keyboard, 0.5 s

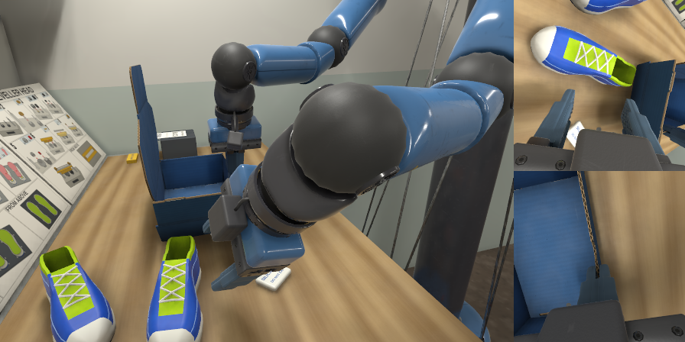R -54 231 590, -7 97 25, 97 0 26, 3. L -51 220 306, -50 74 46, -21 -61 76, 60. Base. Camera 322, -1 35 93, 100 3 0

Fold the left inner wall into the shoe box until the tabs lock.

R> r1 z15
